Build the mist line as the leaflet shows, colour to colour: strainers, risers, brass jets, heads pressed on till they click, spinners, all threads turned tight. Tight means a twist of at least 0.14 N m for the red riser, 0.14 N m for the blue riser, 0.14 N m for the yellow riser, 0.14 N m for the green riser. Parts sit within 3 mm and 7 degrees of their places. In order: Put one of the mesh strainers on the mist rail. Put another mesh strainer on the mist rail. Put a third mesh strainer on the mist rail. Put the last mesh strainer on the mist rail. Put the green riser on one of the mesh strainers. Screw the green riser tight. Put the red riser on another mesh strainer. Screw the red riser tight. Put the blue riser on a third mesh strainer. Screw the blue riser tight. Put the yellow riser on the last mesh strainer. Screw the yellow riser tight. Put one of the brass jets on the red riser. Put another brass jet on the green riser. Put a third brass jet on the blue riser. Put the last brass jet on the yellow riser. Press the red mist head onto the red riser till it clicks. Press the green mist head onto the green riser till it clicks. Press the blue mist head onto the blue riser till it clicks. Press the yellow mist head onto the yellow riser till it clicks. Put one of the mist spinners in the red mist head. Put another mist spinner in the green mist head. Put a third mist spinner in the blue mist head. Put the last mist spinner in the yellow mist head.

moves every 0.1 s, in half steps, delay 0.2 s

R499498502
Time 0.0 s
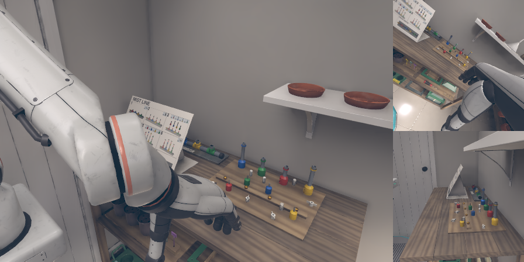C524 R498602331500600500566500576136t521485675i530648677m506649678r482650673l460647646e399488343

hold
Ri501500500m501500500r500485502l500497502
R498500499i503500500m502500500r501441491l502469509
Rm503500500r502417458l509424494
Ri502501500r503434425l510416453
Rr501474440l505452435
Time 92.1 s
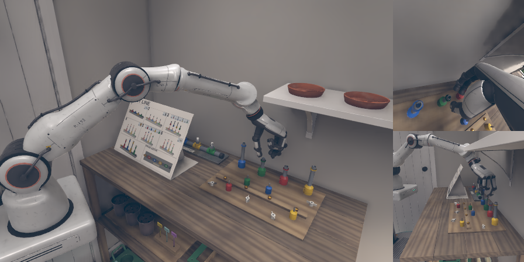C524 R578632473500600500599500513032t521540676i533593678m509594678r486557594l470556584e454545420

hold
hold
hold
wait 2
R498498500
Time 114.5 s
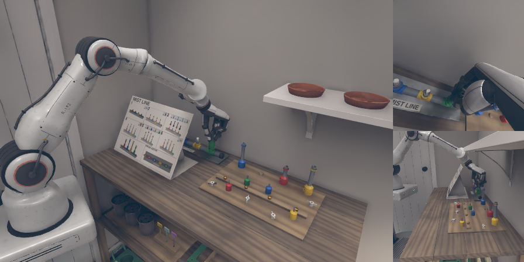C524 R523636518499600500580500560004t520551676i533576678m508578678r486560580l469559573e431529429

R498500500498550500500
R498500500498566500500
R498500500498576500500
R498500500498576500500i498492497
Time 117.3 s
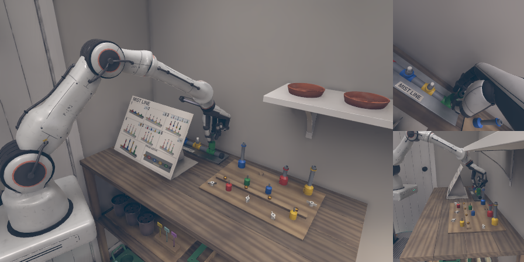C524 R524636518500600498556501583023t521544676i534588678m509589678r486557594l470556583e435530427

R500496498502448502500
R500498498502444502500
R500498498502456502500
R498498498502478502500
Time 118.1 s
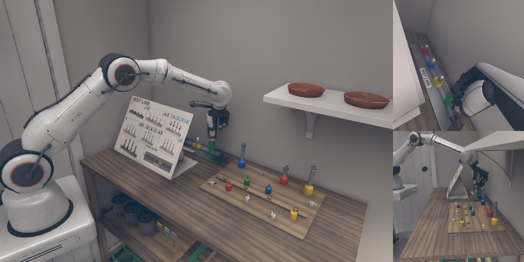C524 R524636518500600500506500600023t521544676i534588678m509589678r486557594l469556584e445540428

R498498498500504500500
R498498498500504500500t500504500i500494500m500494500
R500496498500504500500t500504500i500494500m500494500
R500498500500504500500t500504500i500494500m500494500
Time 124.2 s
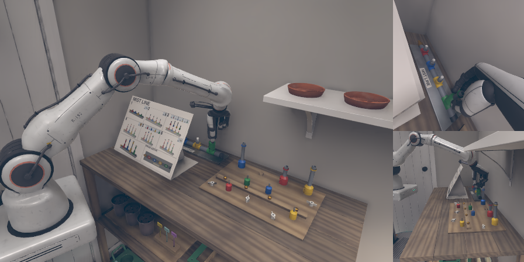C524 R524636517500600500507500600020t521546677i534587678m508587678r486557593l469556585e445540428

R500498498500506500500t500505500i500496500m500495500
R498498498500506500500t500500499i500496501m500495500
R498498500500504500500t500499499i500496500m500495499
R498498500500504500500i500494499m500500499
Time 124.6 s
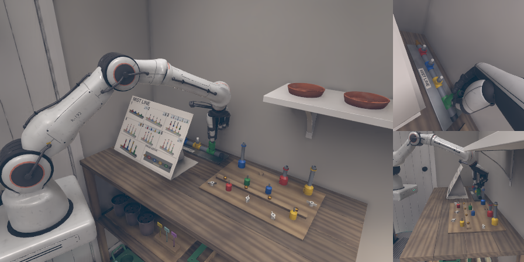C524 R524636517499600500511500599008t521551677i534581678m508580678r486557593l469556585e444539427

R498498498500504500500t501504499i499498499m500498499
R499498496500504500500t501511498i499497499m500496499r499500498l501500498
R498496498500504500500t501513497i499496499m500494498r500500496l501501496
R498498498500508500500i499495498r500500496
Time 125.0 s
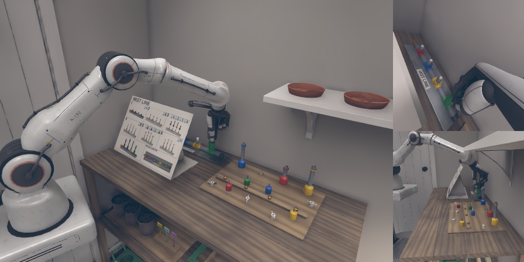C524 R524636518499600500514500599007t521550676i534578678m509578678r486557593l469556585e444538427

R498498498500526500500r500500496l501501496
R498498498500544500500r500500496l501501497
R498500498500550498500m500493497r500501496l501501497
R498500500498550498500t502513496r500501496l500501497
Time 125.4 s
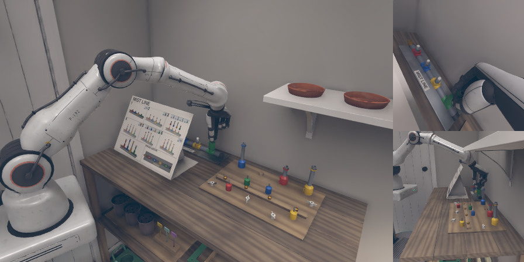C524 R524636517499600500524500597006t521551677i534577678m509579678r486557588l470557580e442536427

R498498500498544500500t502515495i498494498m499492496r499501496l500500497
R498500500500538500500r499501496l500501497
R498500500498536500500l500501497
R498498500498534500500r500502498
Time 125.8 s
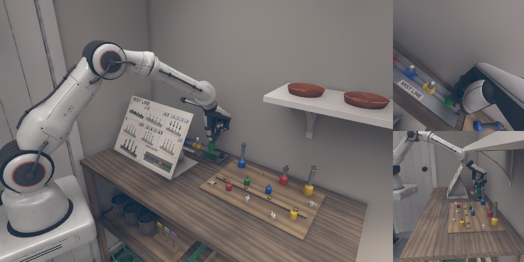C524 R524636518499600500560500580005t521551677i534577678m509578678r486558583l470558575e435530427

R498500498498532500500
R498500498498532498500
R498500500498534498500r499502499
R498500500498538500500
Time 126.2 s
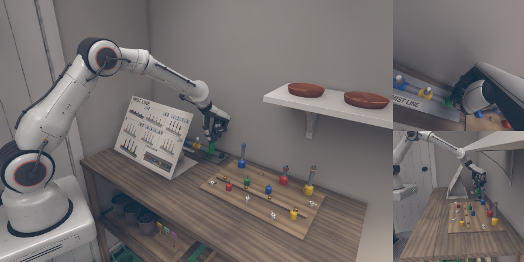C524 R524636518499600500578500563005t521551676i534577678m508578678r486560580l469559573e431529429

R498500500498544502500
R498500500498552500500
R498500500498564500500
R500500500498576500500
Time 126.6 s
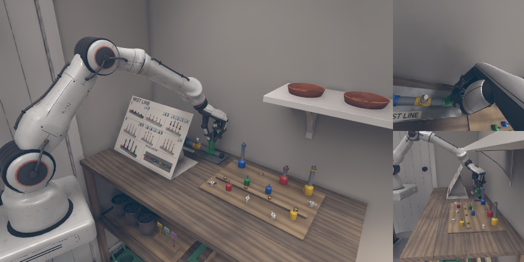C524 R524636518499600500593501536005t521551676i534577678m508578678r485561580l469559573e429530432

R500500500498576500500
R500498500498564500500
R500498500498538500500
hold
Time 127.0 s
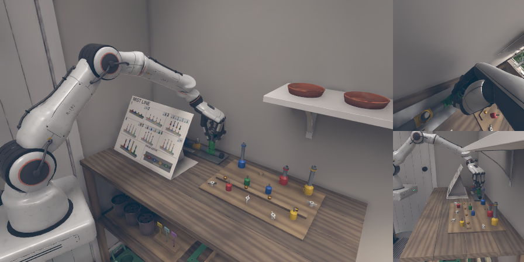C524 R524636518500600501599500483005t521551676i534577678m508578678r485561580l469559573e430538442

hold
Rt502511497i499496499m500494498l500500499
R500498498500492500500t501504499i500499499m500498499l500501500
R500498498500466500500t500499500i500501500m500501500l500500501
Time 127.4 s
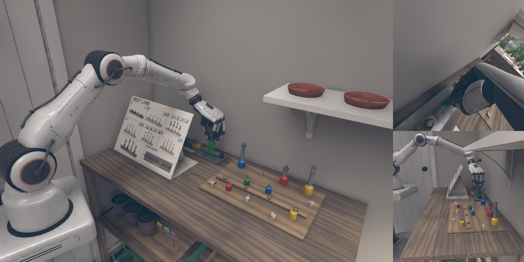C524 R524636518500600500596500473005t520551676i533577678m508578678r485561580l469559573e430540444

R500498498502440500500t500499500i500501500m500502500l501500501
R498498498502430500500t500498500i500502500m500503500
R499498496502430500500t500498500i500503500m500503500
R499496496502436500500t500495500i500507500m500507500r500499502l501499501
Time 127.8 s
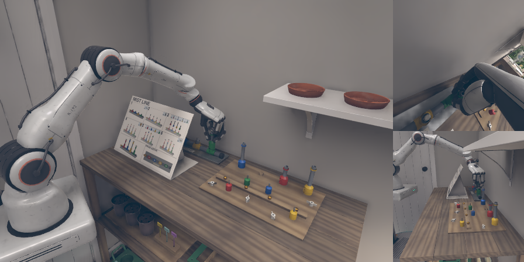C524 R524636518500600499600500504009t521549677i534579678m508579678r485561580l468559573e429533437

R499496496502444500500i500508500m500508500l500500504
R501496496504452501500t501498500r501496506l501497507
R501496496504460501500m501502500r501495506l501499504
R501496494502464500500r500498508l502497505
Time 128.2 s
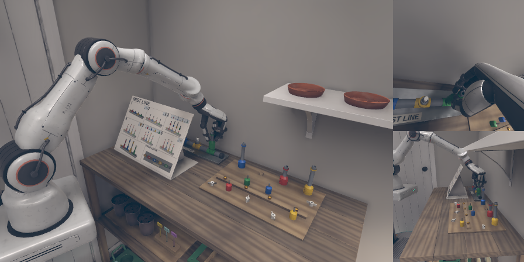C524 R523636518500600499588501548021t521544677i534586678m508588678r485560582l468559576e430529430

R499498496502466502500l501498504
R500498498502466502500r500501505
R501498496502466500500l500500502
R498498498502466500500r500500502l500500502
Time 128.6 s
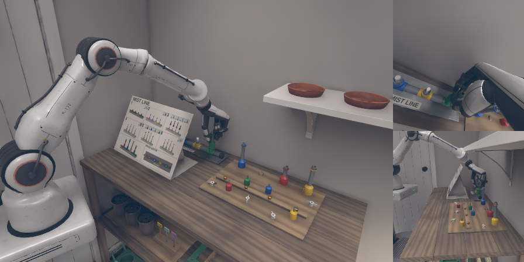C524 R524636518500600499571501570022t521545677i534588678m509589678r486557591l470555582e433530428

R498498498502462502500
R500498498502456502500
R500498498503452503500
R498498498503448503500
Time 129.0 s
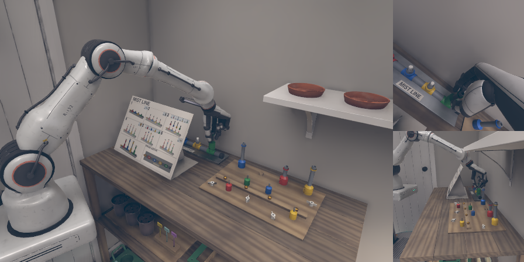C524 R524636518501600498549501587022t521545677i534588678m509589678r486557594l469555585e437532427

R498498498502444502500
R498498498502454502500
hold
R498498498502496502500
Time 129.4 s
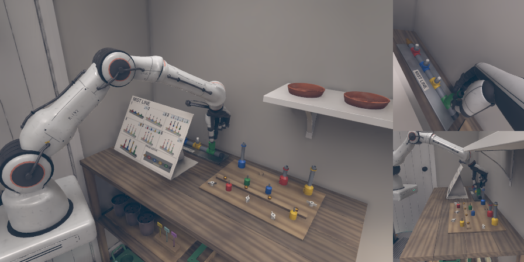C524 R524636517501600499516501599022t521545677i534588678m509589678r486557594l469555585e443537427

hold
R498498498500500502500
hold
hold
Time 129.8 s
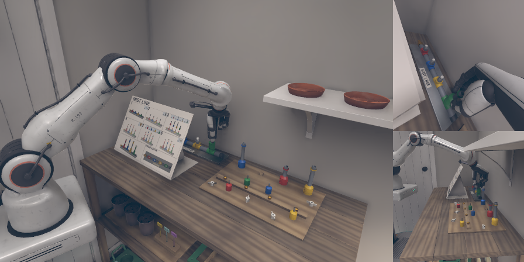C524 R524636517500600500507500600022t521545677i534588678m509589678r486557594l469555585e445540428

R498500500500502500500t500505500i500496500m500495500
R498498500500504500500
R498498498500504500500t500505500i500495500m500495500
R498498498500504500500t500505500i500495500m500495500
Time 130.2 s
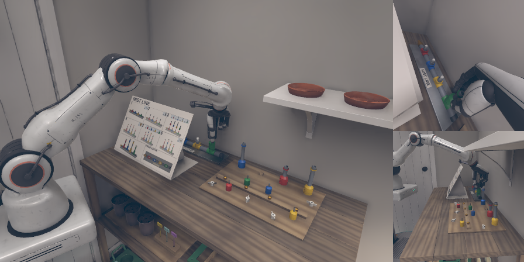C524 R524636517500600499507501600020t521546677i534587678m509587678r486557594l469555585e445540428

R500498498500504500500t500505500i500495500m500495500
R500496500500504500500t500499500i500495500m500495500
R498498500500506500500i500497500m500499500
R498498498t500508498i499498499m499498499r500500499l501501499
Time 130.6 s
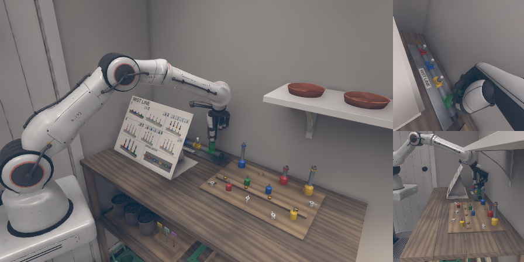C524 R524636517499600499511501599008t522551677i534580678m509580678r486557594l469555585e445539428

R498498498500504498500t501515496i499497499m499496498r500500496l501501497
R500498498502506498500t502516495i499496498m500495497l501501496
Rt501515495i499495498m500494497r500500496l501501496
R500498500500508500500t502516495i499494498r500500496l501501496
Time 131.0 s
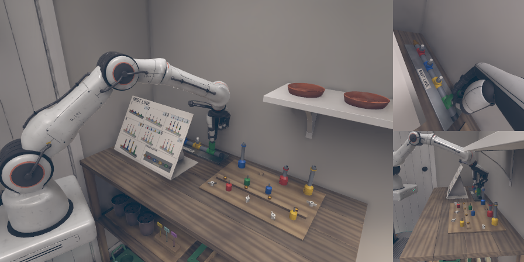C524 R524636517499600499514501599006t521552677i534579678m509579678r486557592l470556583e444539428

R498498500500526500500r500500496
R498498500500544500500r500501496l500501497
R498498500500552500500i498495498r500501496l500501497
R498498500498550498500
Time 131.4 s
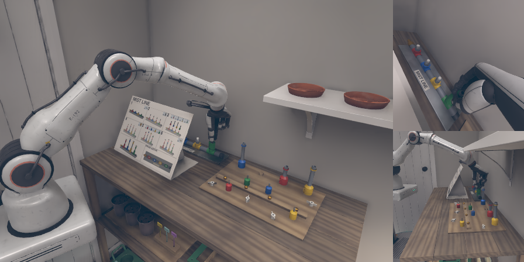C524 R524636517499600500529500596005t521552677i534578678m509579678r486557586l470557578e440534427

R498498500498544498500r499501497l500501497
R498498502500538498500
R500498500500536500500r499502498l500501498
R500498500498534500500
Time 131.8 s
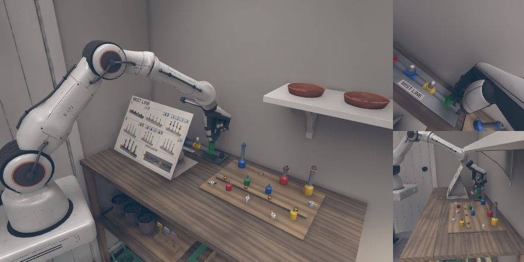C524 R524636517499600500560500580005t521552677i533579678m509579678r486558582l469559574e434530427

R498498500498532498500
R498498500498532498500r500502498
R500498500498534500500
R500498502498536500500
